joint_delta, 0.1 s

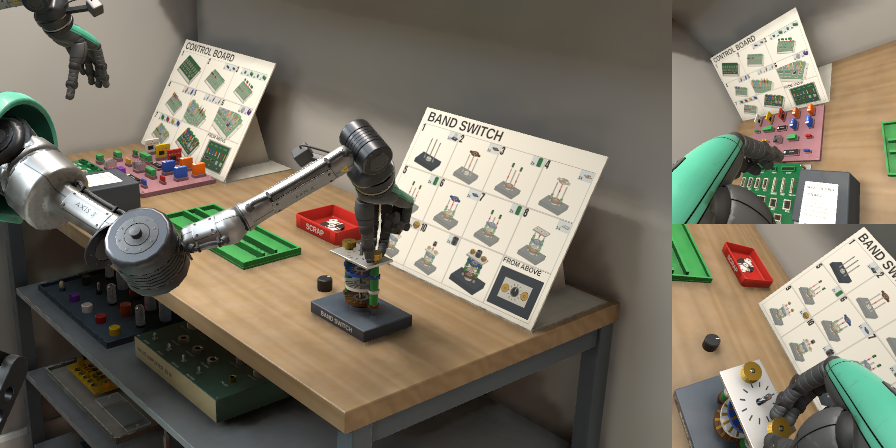R joints -38 60 86 75 87 -90 -44, 246 -725 973, -1 0 -100, 100 0 -1, 12, tips 17 35 124, 23 60 125, 6 63 124, -10 40 59, -21 40 53. L joints 121 13 -81 90 -105 96 -105, 506 -67 1128, 0 0 -100, -100 0 0, 96, tips 15 12 123, 21 -106 124, 4 -106 125, -13 -107 122, -28 -104 102. Torso joints 209. Base. Camera -1091 -1107 1525, 89 30 -34, 32 -95 1

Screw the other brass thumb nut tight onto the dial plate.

R492473502560454539617488t500529486i498487495m499488495r500501498l500501499 L499500499499500499500500 B500500500
